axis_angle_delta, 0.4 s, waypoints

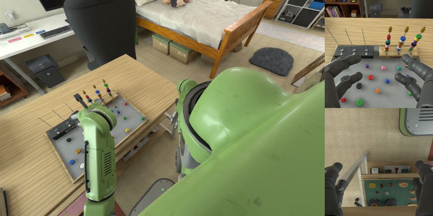R 286 -450 -5, 0 0 -100, 1 100 0, 126, tips 18 -74 147, 18 74 147, -18 74 147, -18 -74 147. L 549 -83 200, 82 -4 -58, -4 -100 0, 71, tips 18 48 147, 18 -38 141, -18 -38 141, -18 38 141. Base. Camera 81 -56 675, 40 -44 -81, -74 -68 0

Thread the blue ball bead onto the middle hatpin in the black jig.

right position: 0.0 0.0 0.0; rotation: -0.12 -0.22 0.97 0.5
left position: 1.0 -1.2 -3.0; rotation: -0.03 0.44 0.90 2.1; gripper: 4.5; thumb: 0.0 -1.5 -1.5; index: 0.0 1.0 -1.0; middle: 0.0 1.0 -1.0; ring: 0.0 -1.0 -1.0
base: 0.0 0.0 0.0
